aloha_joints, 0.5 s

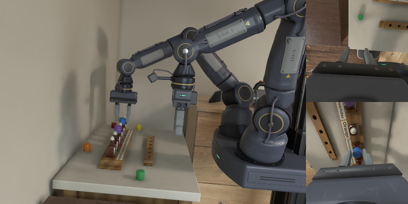R joints -17 50 -6 72 -17 64 -65, 570 -98 94, 0 0 -100, 100 -6 0, 34. L joints -21 5 -25 114 -20 61 5, 362 279 172, 0 0 -100, -1 -100 0, 46. Torso joints 495. Base. Camera 434 1077 383, 1 -99 -17, -100 -2 8
[-0.369, 0.088, -0.443, 1.993, -0.354, 1.072, 0.091, 0.42, -0.303, 0.876, -0.098, 1.255, -0.295, 1.115, -1.128, 0.31, 0.495, 0.000, 0.000, 0.000]

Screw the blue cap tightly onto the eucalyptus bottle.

[-0.370, 0.088, -0.443, 1.993, -0.354, 1.072, 0.091, 0.42, -0.302, 0.875, -0.096, 1.259, -0.297, 1.114, -1.144, 0.18, 0.495, 0.000, 0.000, 0.000]
